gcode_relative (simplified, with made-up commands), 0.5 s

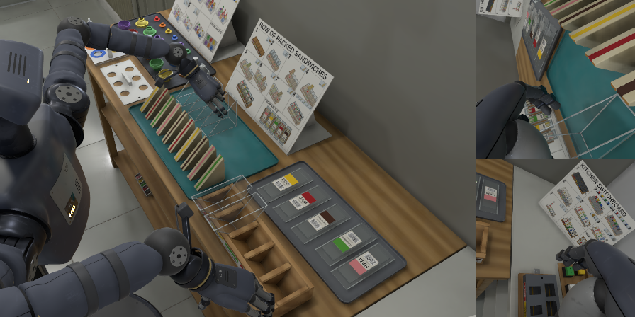R 492 -275 303, 0 0 -100, 100 0 0, 96, tips 15 -12 123, 21 106 124, 4 106 125, -13 107 122, -28 104 102. L 431 561 101, 43 25 -87, -51 86 0, 72, tips 15 -3 125, 24 -90 126, 6 -91 126, -10 -40 66, -21 -38 59. Base. Camera 492 -704 1111, 1 71 -71, 100 -1 0

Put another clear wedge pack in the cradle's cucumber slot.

T2 G91 G1 X7.4 Y4.5 Z-36.0 A0.0 B0.0 C-0.3 S52.1
T2 M100 (thumb) 0.2 -8.5 0.0
T2 M100 (index) -0.5 7.8 0.0
T2 M100 (middle) 0.0 9.1 0.0
